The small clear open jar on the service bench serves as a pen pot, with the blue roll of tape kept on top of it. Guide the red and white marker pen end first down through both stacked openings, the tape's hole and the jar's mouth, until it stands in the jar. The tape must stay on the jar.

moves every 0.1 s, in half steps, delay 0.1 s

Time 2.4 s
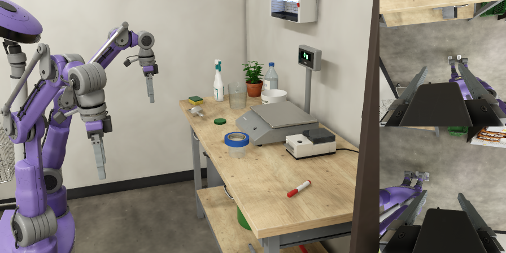C522 R435623479500600500519500402080e366608532 L452628645500600500519500402080e372613619

hold
R500494500 L500494500e500494500
R500480500e500480500 L500480500e498478499
R502464501e499464502 L502462501e494458498
R504452501e501454502 L504450501e496448499
R504444501e504452501 L504444501e500446500
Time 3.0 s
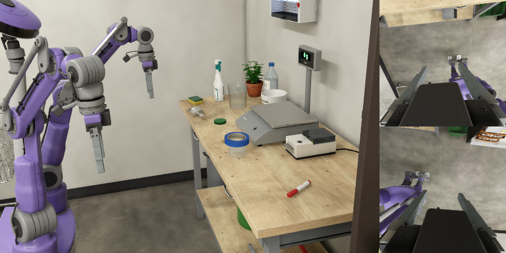C522 R435616479500600500519500402080e366601532 L452620645500600500519500402080e372606620

R502448501501500498500e501452502 L502448501501500498500e491444495
R500458500e495452509 L500458500e479440492
R498468499500500500500e492454512 L498466499500500500500e474438489
R498478499499500502500e490456516 L498480499e470440488
R500494500 L500496500499500502500
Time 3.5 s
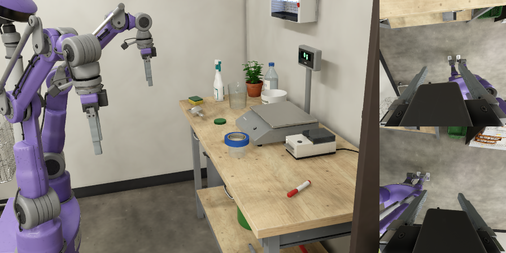C522 R435605479501600500519500402080e365589534 L452609645501600500519500402080e367591618

R498502499
L496502499
hold
hold
R529504514501498498466
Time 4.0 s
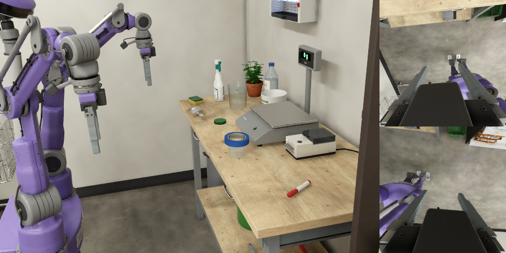C522 R434606479500600500519500402080e365588535 L451610645500600500519500402080e366590617

R553508527503496495500 L504502501
R570514540505494491500
R583518547506492487500
R594522552506492487500 L500498500
R598526553508492488500
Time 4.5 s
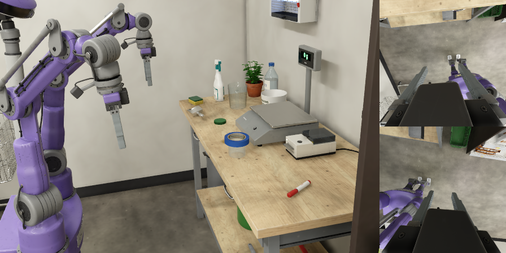C522 R456610491509599504526502403046e367588531 L452610645500600500519500402080e366589617

R596530551508492486500
R592530550508492486500
R590532549508492486500
R592534550508492486500
R592536550506492485500
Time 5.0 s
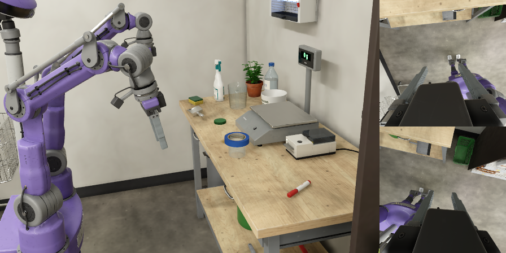C522 R478618503519597511533505406046e374588527 L452610645500600500519500402080e366590617

R592538550506492487500
R590540549508492488500
R588542549508492486500
R587542546506492485500
R586544548506492485500
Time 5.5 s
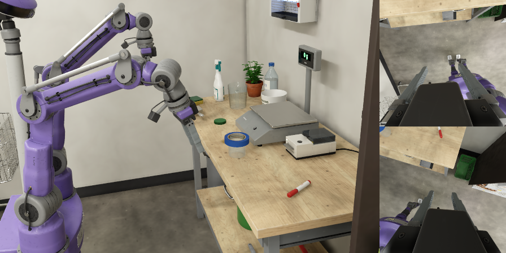C522 R502630516530594519540506409046e385590525 L452610645500600500519500402080e366589617

R586546548508490488500
R586546548508490488500
R585548546506492487500
R585550546506492485500
R583552545508492486500
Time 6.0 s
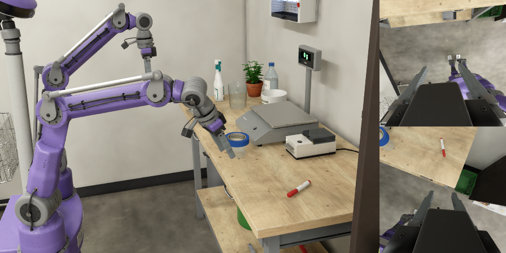C522 R526643529539588527548505413046e399594524 L452610645500600500519500402080e366589617

R583552547508492488500
R581554545506492487500
R579556544506492487500
R579558544508492486500
R579558546508492486500
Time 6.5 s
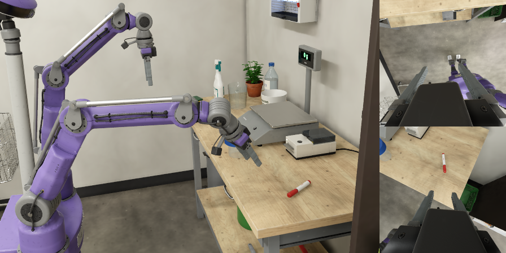C522 R548658541546581536555505417046e415603525 L452610645500600500519500402080e366589617

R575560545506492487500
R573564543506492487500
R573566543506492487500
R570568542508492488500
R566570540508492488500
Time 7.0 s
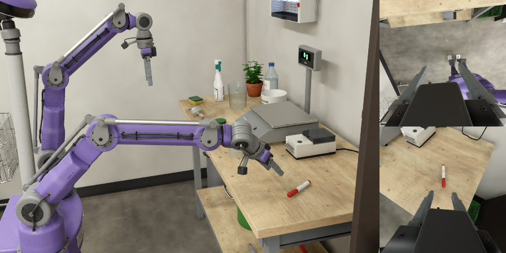C522 R567675553552573544562503422046e431619526 L452610645500600500519500402080e366590617

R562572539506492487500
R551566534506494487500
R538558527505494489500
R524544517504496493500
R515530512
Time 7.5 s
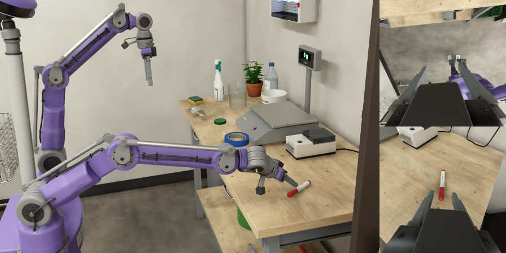C522 R580692561556565551567500426046e441635528 L452610645500600500519500402080e366590617

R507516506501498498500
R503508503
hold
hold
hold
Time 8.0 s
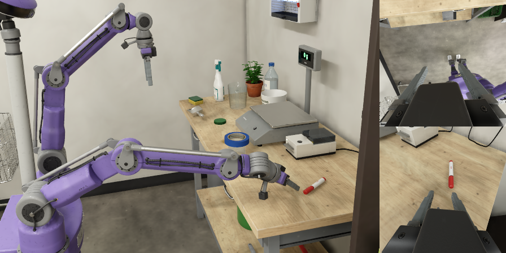C522 R581694562556565551568500426046e443637528 L452610645500600500519500402080e366590617

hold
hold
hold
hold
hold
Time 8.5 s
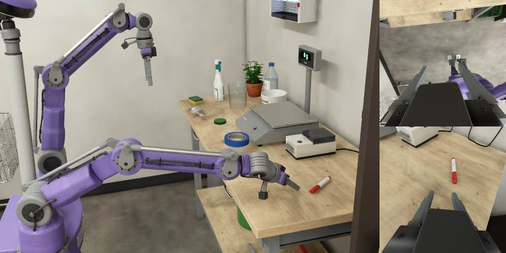C522 R581694562556565551567500426046e443637528 L452610645500600500519500402080e366590617

hold
hold
R504496501511514507510
R508492502524532517500
R512490501537546524500
R516490502546556531500
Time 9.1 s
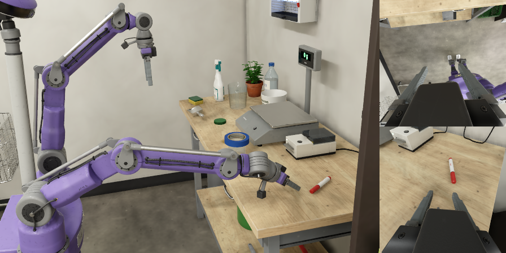C522 R582693562559563550555514418056e442636529 L452610645500600500519500402080e366590617

R518490503551560532500
R520490501553560533500
R521492499554560531500
R521494499556560532500
R520496501558558530500
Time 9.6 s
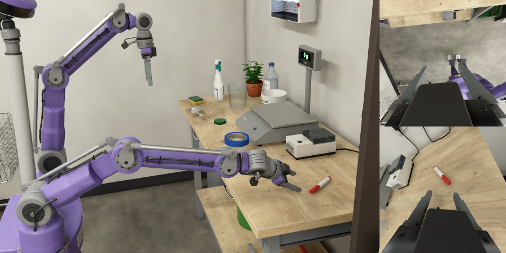C522 R587691563567559545496563422056e442637530 L452610645500600500519500402080e366590617

R522496502559558528500
R522498502561556529500
R522500502561556527500
R522502502564556525500
R520502503564554525500
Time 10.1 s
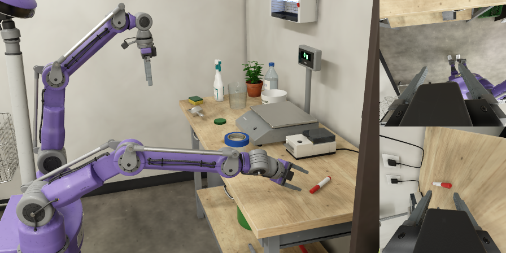C522 R593690563575554539446583488056e444640532 L452610645500600500519500402080e366590617

R520504501566552524500
R520506501567552522500
R518508501567552522500
R518508503569550521500
R517510505570548519500
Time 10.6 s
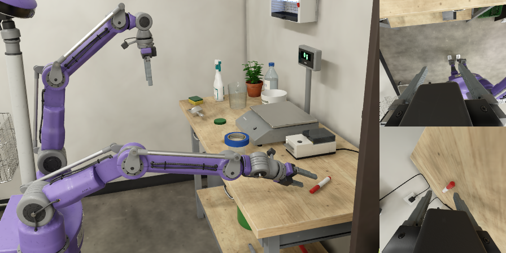C522 R598691564581549533441559555056e445645534 L452610645500600500519500402080e366590617

R515510506570546519500
R511510505562540517500
R508508502551534512500
R506506502537524508500
R504504501525516507500
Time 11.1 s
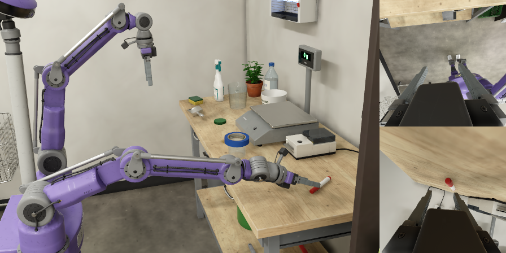C522 R601694565586543528464510593056e446648535 L452610645500600500519500402080e366590617

R502504501515510504500
hold
R500500500502502501500
hold
hold
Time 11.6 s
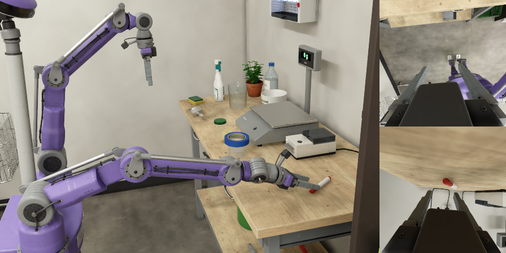C522 R602694565586543527470500595056e446648536 L452610645500600500519500402080e366590617

hold
R505512505
R510524511501500498500
R514534516
R518538517499500498490
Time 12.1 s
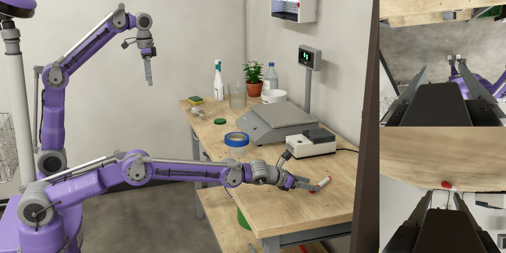C522 R604699567587542527470500595056e448654537 L452610645500600500519500402080e366590617

R513530512
R508520508500500500500
hold
hold
hold
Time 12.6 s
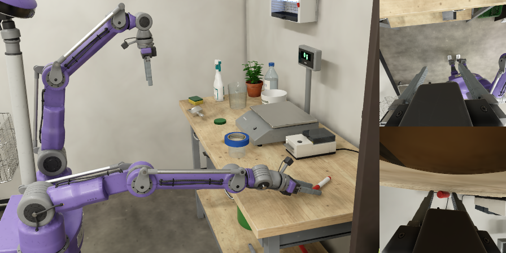C522 R606703569587542527470500595046e449663538 L452610645500600500519500402080e366590617

R501500498500500500460
R501500498500500500460
R500500500500500500460
R500500500500500500464
hold
hold
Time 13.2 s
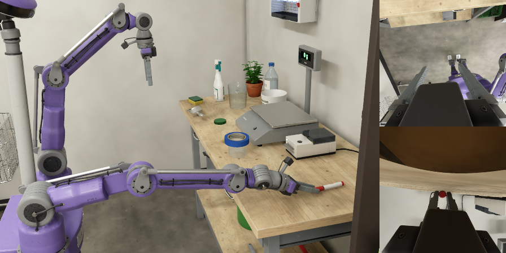C522 R606703569587542527470500595019e449663538 L452610645500600500519500402080e366590617

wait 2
R498484499496496499500
R496466499489490495500
R491458494477482492500
R488460491466474487500
R485456496459466483500
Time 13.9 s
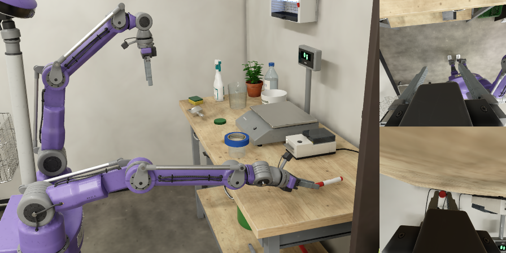C522 R604696568586541531459517590019e448655536 L452610645500600500519500402080e366590617

R479454503457464482500
R471452509455464482500
R464450517453462481500
R460450526453462481500
R458450534453462481500
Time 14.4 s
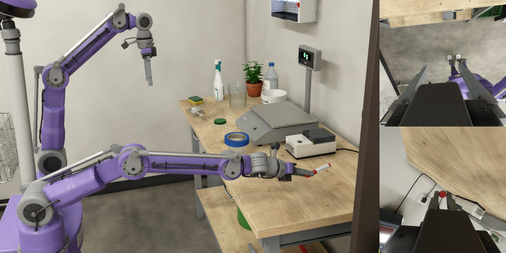C522 R596683571580543542440557556019e443640534 L452610645500600500519500402080e366590617

R454450541453462481500
R450450547455464482500
R444450555455464482500
R442450561455462482500
R441450567453462481500
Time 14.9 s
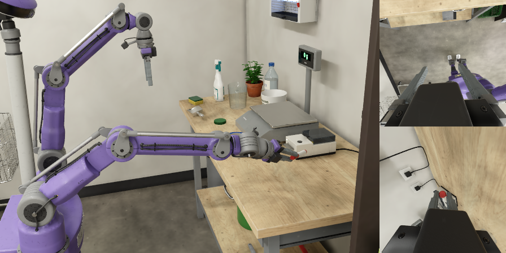C522 R583671583573548548440580510019e435625537 L452610645500600500519500402080e366590617

R438452570455464482500
R436454576455464482500
R436456578455464482500
R434460582455464482500
R434462584455464482500
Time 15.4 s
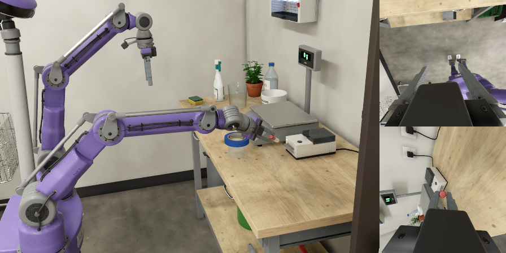C522 R565657605565558549463580453019e425614543 L452610645500600500519500402080e366590617

R435466586455464482500
R437468587455464482500
R438472585455464482500
R438476585455464482500
R440480583455464482500
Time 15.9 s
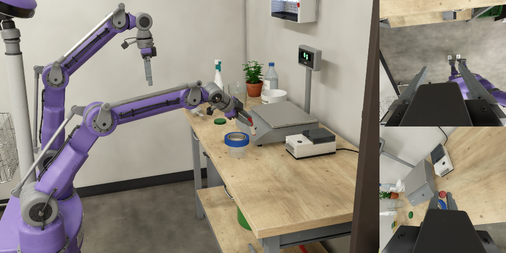C522 R549650625560567544494559419019e418612552 L452610645500600500519500402080e366590617

R445486581455464482500
R451492576455464482500
R454496570457464482500
R461500560460468485500
R471502546466474487500
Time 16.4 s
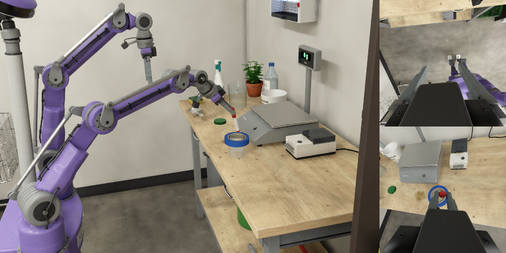C522 R534647647559574534534516407019e417617563 L452610645500600500519500402080e366590617

R481504532474480489500
R488504522481484493500
R493504511488490497500
R497502505494496498500
hold
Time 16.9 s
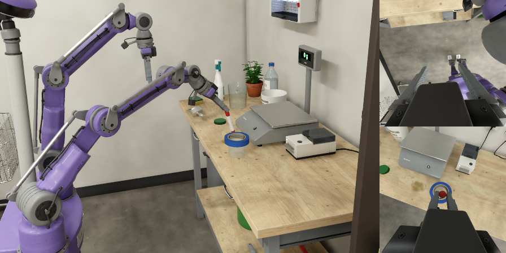C522 R531648652559575529546499411019e417621568 L452610645500600500519500402080e366590617

R499500502
hold
hold
R503514503
R507530506501498498500
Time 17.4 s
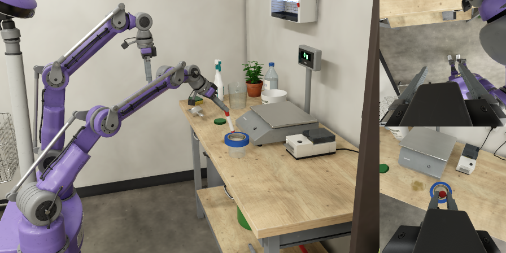C522 R531649653559575529546498411019e418621569 L452610645500600500519500402080e366589617

R511544507
R512552508
R514558508
R514558508
R515558506
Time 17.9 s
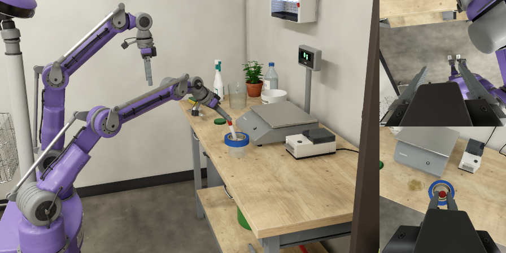C522 R535663655560574530546498411019e419622569 L452610645500600500519500402080e366590617

R515556506
R513548506
R511540505
R507528504
R503520503
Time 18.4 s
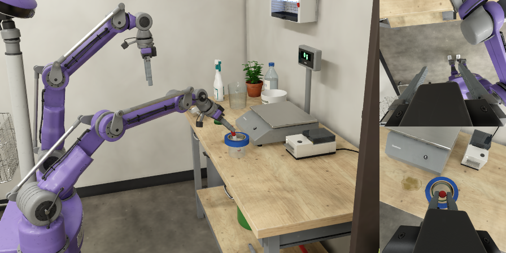C522 R538675656560575530546498411019e421626570 L452610645500600500519500402080e366590617

R502512501
R502508501
R502504501
hold
hold
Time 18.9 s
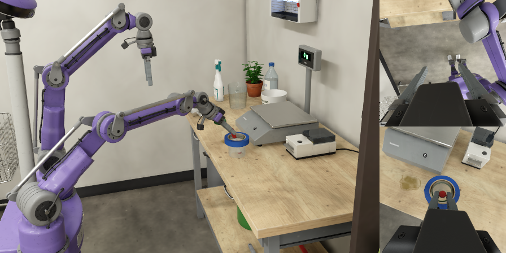C522 R538677657560575530546498411019e422627571 L452610645500600500519500402080e366590617

R500500500500500500517
hold
hold
hold
R498498499
R491488495
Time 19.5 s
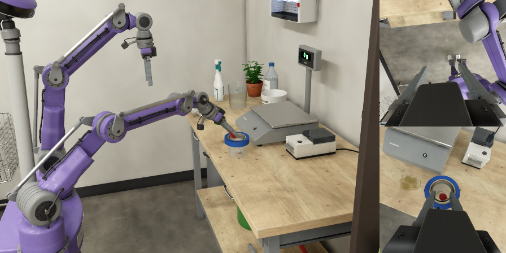C522 R538677657560575530546498411036e421627571 L452610645500600500519500402080e366590617

R484474491500500500514
R471458486
R460446481
R452440477
R452440477
